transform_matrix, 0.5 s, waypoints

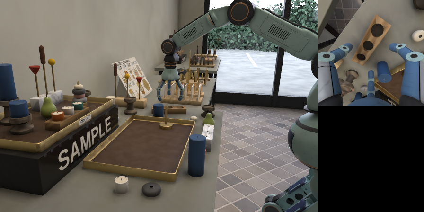R 626 -27 93, 4 -7 -100, -50 86 -8, 97, tips 0 -57 147, 48 28 147, -49 28 147. Base. Camera 74 1124 428, 45 -84 -29, -88 -47 1
matrix: -0.865 -0.499 0.040 0.626 -0.501 0.862 -0.071 -0.027 0.001 -0.082 -0.997 0.093; gripper: 0.097; thumb: 0.000 -0.057 0.147; index: 0.048 0.028 0.147; middle: -0.049 0.028 0.147
base: 0.000 0.000 0.000

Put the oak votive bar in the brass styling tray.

matrix: -0.874 -0.484 0.047 0.629 -0.486 0.869 -0.090 -0.033 0.003 -0.101 -0.995 0.061; thumb: 0.000 -0.056 0.147; index: 0.049 0.028 0.147
